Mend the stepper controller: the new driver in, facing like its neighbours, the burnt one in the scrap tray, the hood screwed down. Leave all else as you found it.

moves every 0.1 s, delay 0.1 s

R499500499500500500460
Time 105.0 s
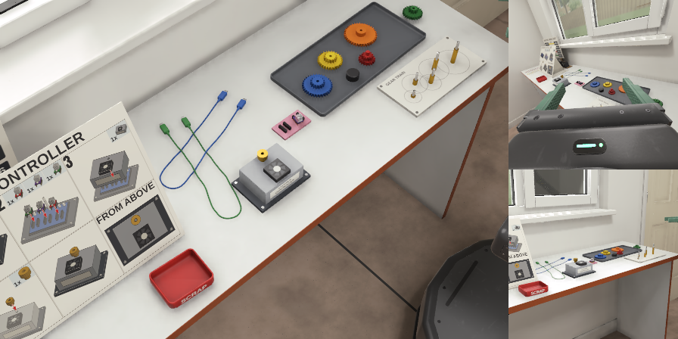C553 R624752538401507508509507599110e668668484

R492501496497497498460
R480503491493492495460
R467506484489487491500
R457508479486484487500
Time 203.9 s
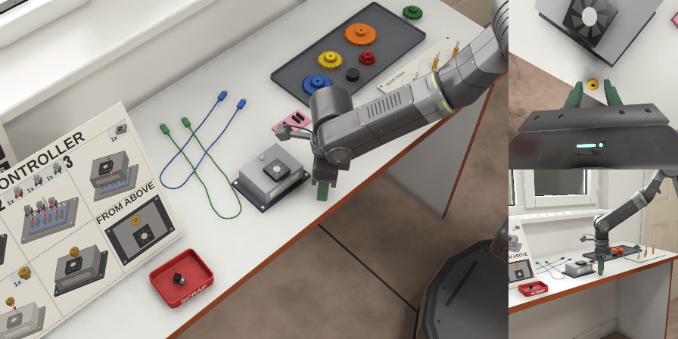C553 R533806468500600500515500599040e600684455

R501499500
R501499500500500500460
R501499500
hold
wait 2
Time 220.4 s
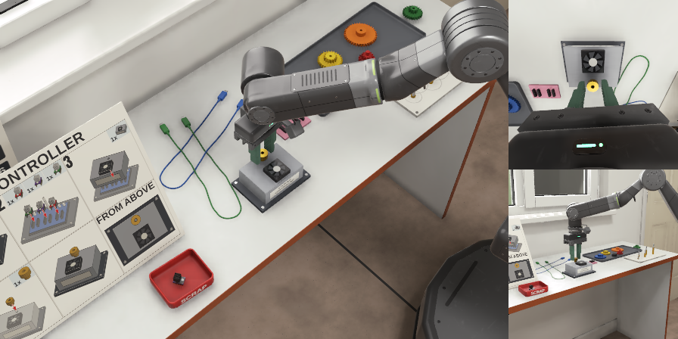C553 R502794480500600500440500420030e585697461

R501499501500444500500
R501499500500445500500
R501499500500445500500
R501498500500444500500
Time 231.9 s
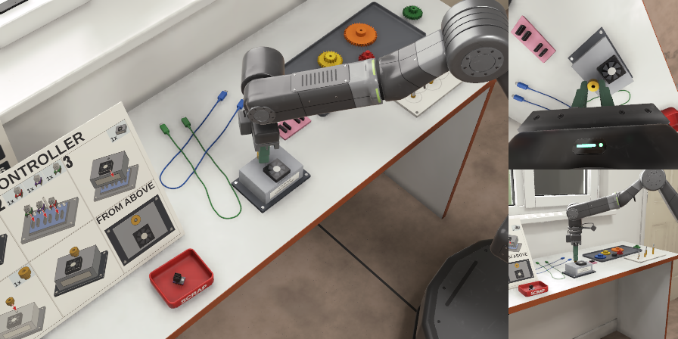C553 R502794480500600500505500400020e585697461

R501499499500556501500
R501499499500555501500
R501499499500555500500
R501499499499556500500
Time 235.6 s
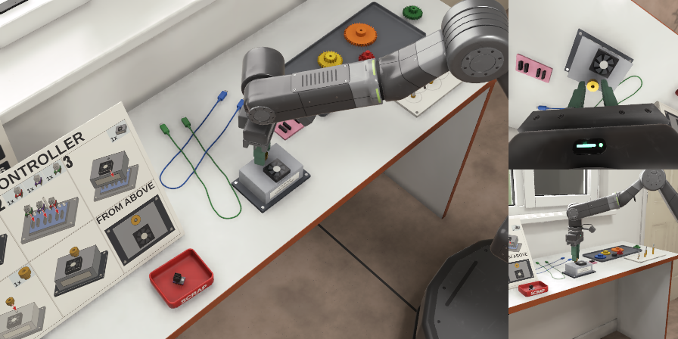C553 R502794480500600500475500403029e585697461

R501499500
R501499501500501500471
hold
R501499500
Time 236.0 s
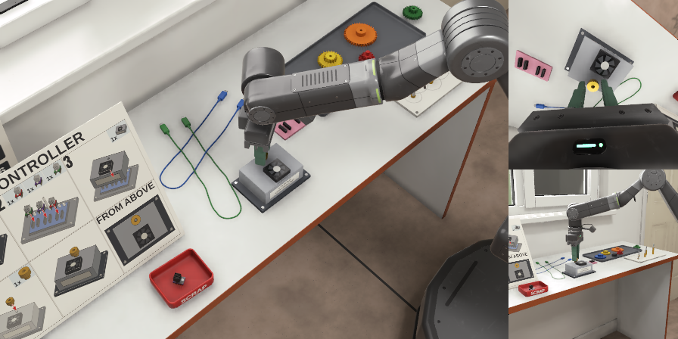C553 R502794480500600500476500403029e585697461

hold
hold
hold
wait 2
R501499500500511500500
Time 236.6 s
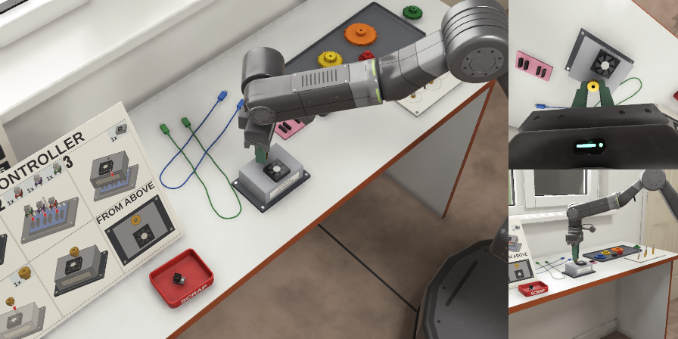C553 R502794480500600500476500403021e585697461

R501499500500532500500
R501499500500547501500
R501499500500551501500
R501499500500551500500
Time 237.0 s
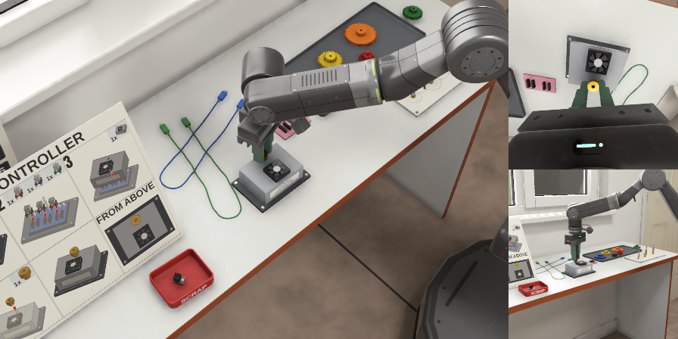C553 R502794480500600500439500421021e585697461

R501499500500552500500
R501499500500552500500
R501499500500551500500
R501499500500551501500
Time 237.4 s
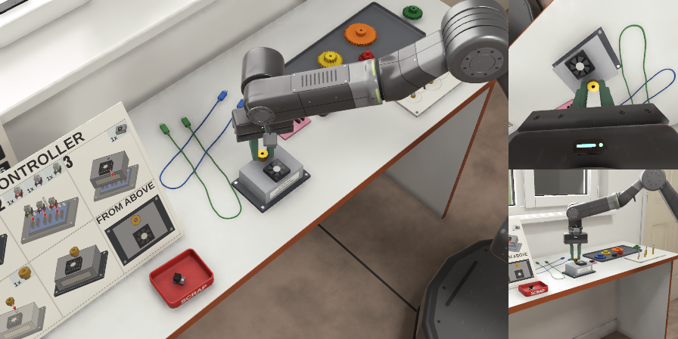C553 R502794480501600500401501486021e585698461

R501499500500552500500
R501499500500553500500
R502499500500552500500
R502499500500552501500
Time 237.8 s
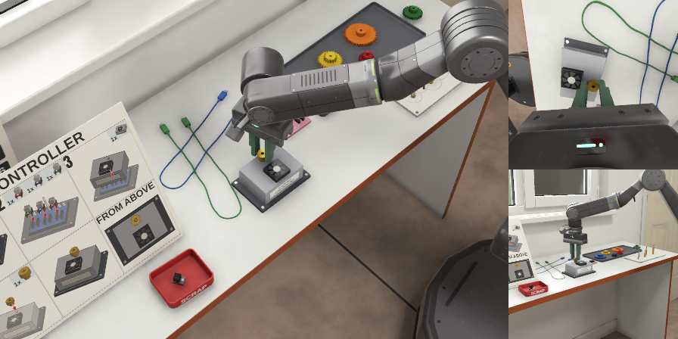C553 R502794480501600500419500559021e585698461

R502499500500553500500
R502499500500541500500
R501499499500521500500
hold
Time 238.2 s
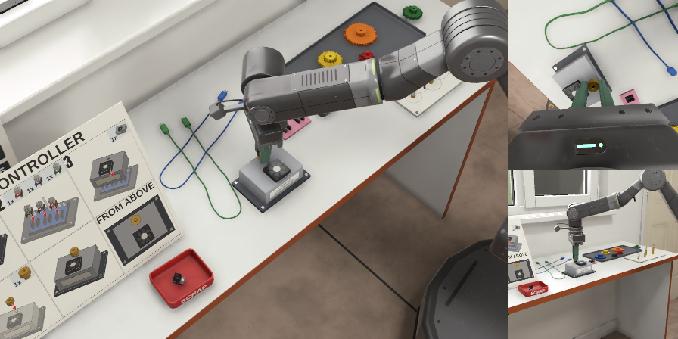C553 R502794480500600500477500597021e585697461

hold
R501498500
R501497500
hold
hold
hold
R501497499500500500523
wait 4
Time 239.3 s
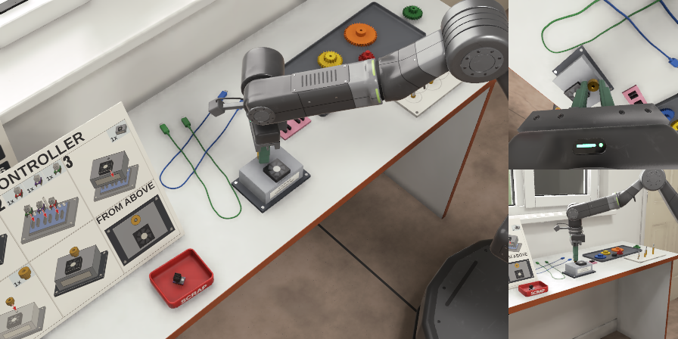C553 R502794480500600500482500598021e585697461

hold
hold
hold
R501496501
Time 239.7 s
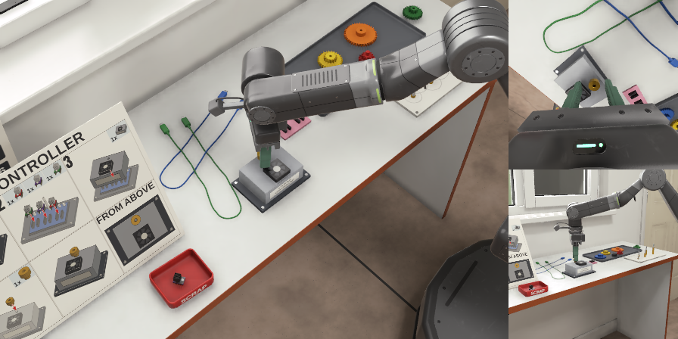C553 R502793480500600500482500598044e585697461

R502488501
R504477500499500503540
R508467499497500507540
R515466499495500514540
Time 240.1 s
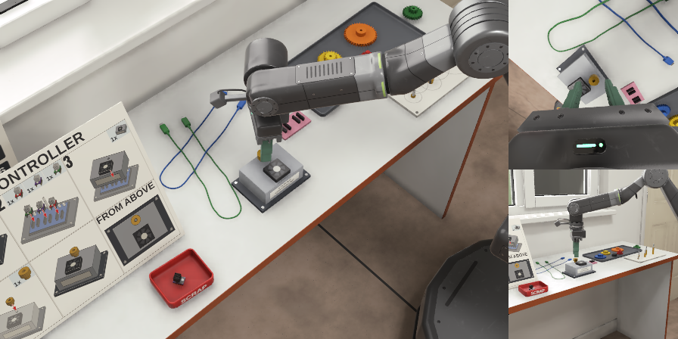C553 R503787480497600499482500598044e587695461

R520472498493500523540
R523478497492500528536
R525481497491500529500
R525482496491500529500
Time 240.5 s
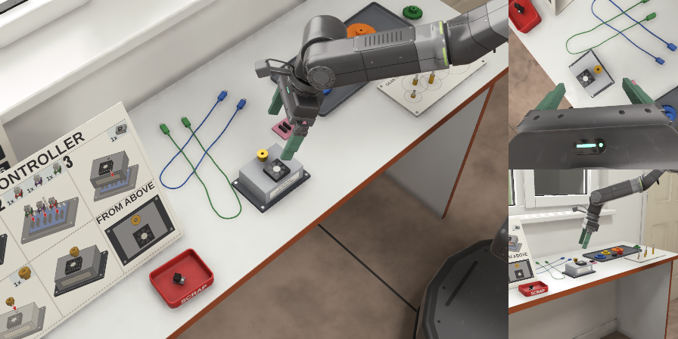C553 R511776479464592489481505598110e608679463

R525481497491500529500
R525482497491500527500
R523484498492500524500
R516487499494500519500
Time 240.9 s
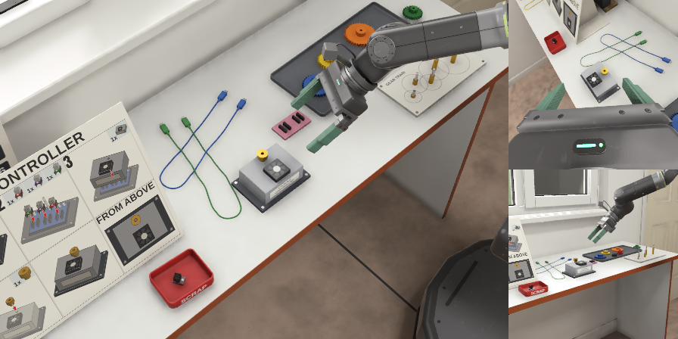C553 R522768477430568478478509597110e630670465

hold
R501498499
hold
hold
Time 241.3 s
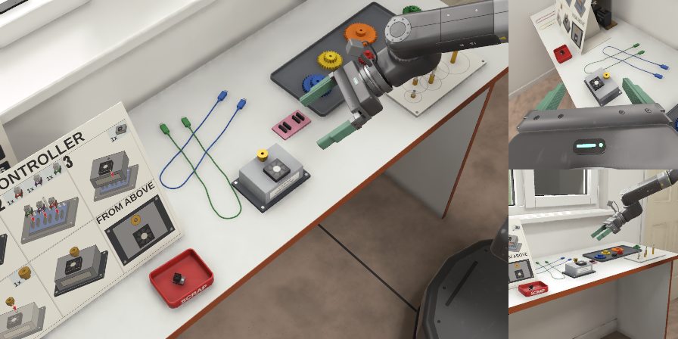C553 R525766477422558476477510597110e636668466

hold
R500499500500500501500
hold
hold
hold
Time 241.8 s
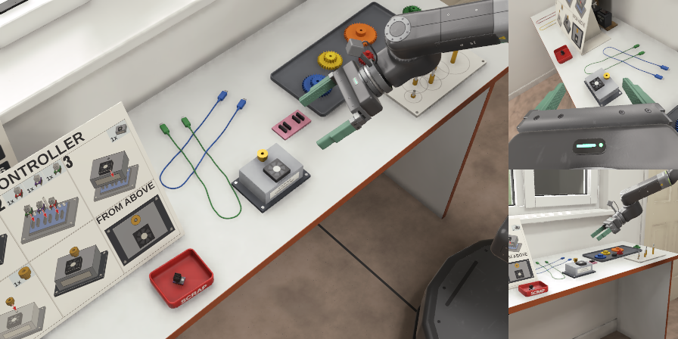C553 R524766477422557476477510597110e635668467

hold
hold
hold
hold
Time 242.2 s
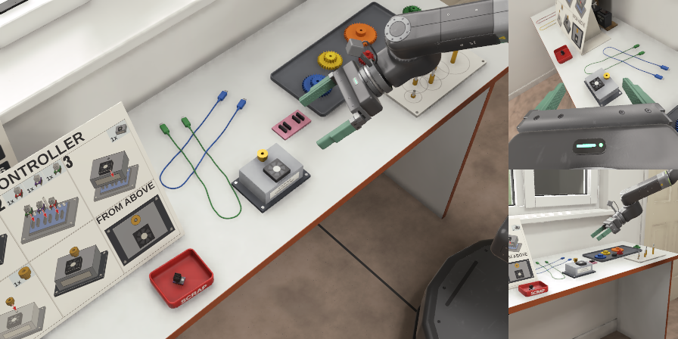C553 R524766477422557475477510597110e635668467

hold
hold
hold
hold
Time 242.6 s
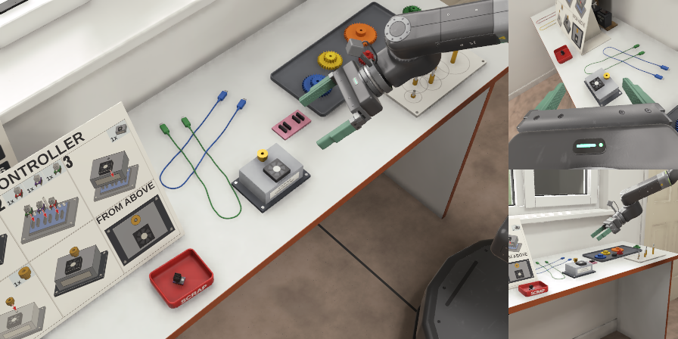C553 R524766477422557475477510597110e635668467

done
